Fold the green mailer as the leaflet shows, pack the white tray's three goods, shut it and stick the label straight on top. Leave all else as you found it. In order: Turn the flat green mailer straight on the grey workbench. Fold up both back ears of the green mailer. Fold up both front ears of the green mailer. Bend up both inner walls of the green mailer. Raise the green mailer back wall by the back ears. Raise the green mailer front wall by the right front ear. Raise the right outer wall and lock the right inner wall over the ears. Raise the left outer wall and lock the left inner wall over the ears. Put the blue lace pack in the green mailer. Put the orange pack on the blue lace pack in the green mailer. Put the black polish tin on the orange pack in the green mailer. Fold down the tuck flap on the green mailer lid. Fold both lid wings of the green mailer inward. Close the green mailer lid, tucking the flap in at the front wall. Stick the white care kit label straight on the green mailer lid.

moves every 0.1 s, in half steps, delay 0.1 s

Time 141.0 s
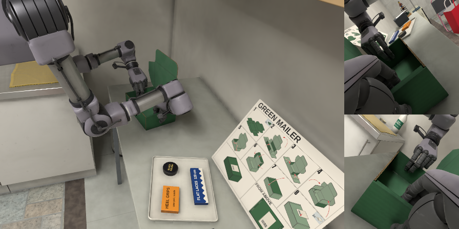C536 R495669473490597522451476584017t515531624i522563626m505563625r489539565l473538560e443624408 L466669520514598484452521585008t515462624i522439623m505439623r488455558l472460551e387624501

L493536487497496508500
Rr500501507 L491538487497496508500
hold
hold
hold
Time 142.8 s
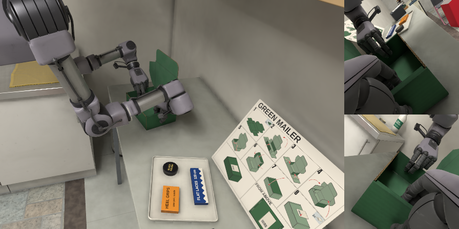C536 R496669473490597522452476584017t515531624i522563626m505563625r489540566l473538560e444624408 L467669520512599490451515586011t515465625i522439623m505438623r488456555l472460551e389624498

hold
hold
Rr500502507
hold
hold
Lt501483494
hold
hold
Lt501483495
Rr500501506
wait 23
Rr500501505
hold
hold
hold
hold
Rr500500506
hold
hold
hold
hold
hold
hold
Rr500500507
hold
hold
hold
Rr500501506
hold
hold
hold
hold
hold
hold
Rr500502506
hold
hold
hold
hold
hold
hold
hold
hold
hold
Rr500501507
hold
hold
hold
hold
hold
hold
hold
hold
hold
Rr500500507
hold
hold
hold
hold
hold
Rr500501506
hold
hold
hold
hold
hold
hold
hold
hold
hold
hold
hold
hold
hold
Rr500502505
hold
hold
Rr500501506
hold
hold
hold
Rr500500507
hold
hold
hold
hold
hold
hold
hold
hold
hold
hold
hold
hold
Lt502479493i500502500m500501500r500501501
L487540491t504467485i499508497m500507497r500501502l500501501
L489540493491498511500t505459478i499512495m500511495r500501501
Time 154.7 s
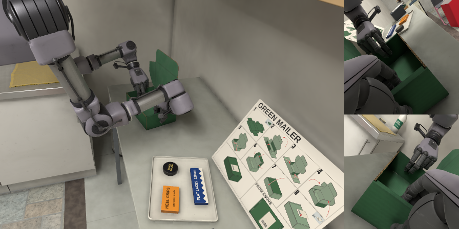C536 R496669473490597522451476584017t515531624i522563626m505563625r489540565l473538560e444624408 L467669520512599490451514586008t515464625i522441623m505441622r488456556l472460551e389624498

L491542493489498515500
L491542491486498517500l500499499
L491542493484498519500
L491544491484498519500
L491544491484496519500i499509497
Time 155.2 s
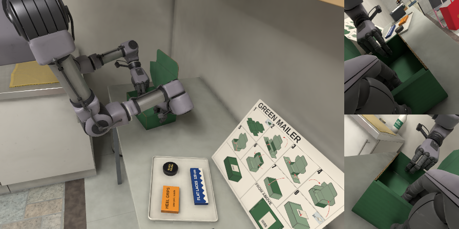C536 R496669473490597522451476584017t515531624i522563626m505563625r489540565l473538560e444624408 L467669521507599488451514586007t513464625i521443622m505443621r488457555l472459551e392623499

L489544491484496519500
L489546491484496519500r500500501
hold
hold
hold
